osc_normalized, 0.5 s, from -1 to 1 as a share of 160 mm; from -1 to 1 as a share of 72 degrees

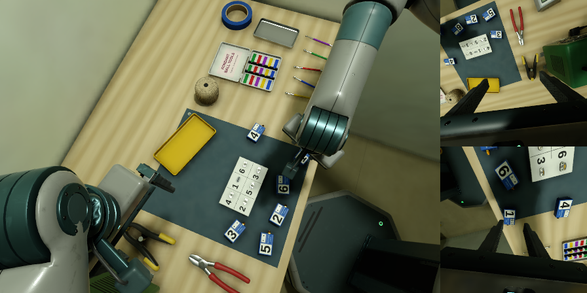R 457 -95 79, -5 -25 -97, 97 -25 1, 50. L 653 259 286, 0 0 -100, 0 100 0, 128. Camera 520 177 732, 20 -22 -95, -84 -54 -5

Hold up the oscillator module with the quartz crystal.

[-0.021, 0.028, -0.016, -0.001, 0.006, 0.019, 0.22, 0.000, 0.003, -0.001, 0.000, 0.000, 0.000, -1.00]
